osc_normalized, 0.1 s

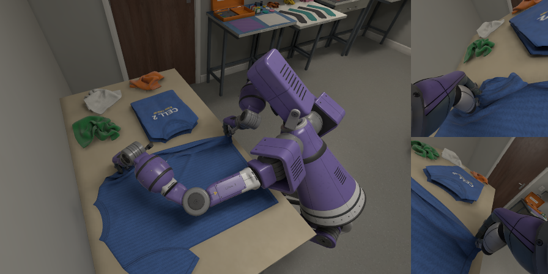R 392 71 861, 5 -2 -100, 94 -35 6, 0, tips 14 44 121, 19 59 125, 5 58 124, -12 54 122. L 617 509 823, -1 1 -100, -99 -12 1, 0, tips 11 -57 117, 23 -56 125, 5 -63 129, -13 -50 122. Base. Camera -39 762 1697, 44 -53 -73, -76 -65 2

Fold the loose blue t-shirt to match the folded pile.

[0.000, 0.000, 0.000, 0.000, 0.000, 0.000, 1.00, 0.000, 0.000, 0.000, 0.000, 0.000, 0.000, 0.000, 0.000, 0.000, 0.000, 0.000, 0.000, -0.013, 0.006, 0.004, 0.000, 0.000, 0.000, 1.00, 0.000, 0.000, 0.000, 0.000, 0.000, 0.000, 0.000, 0.000, 0.000, 0.000, 0.000, 0.000, 0.000, 0.000, 0.000]
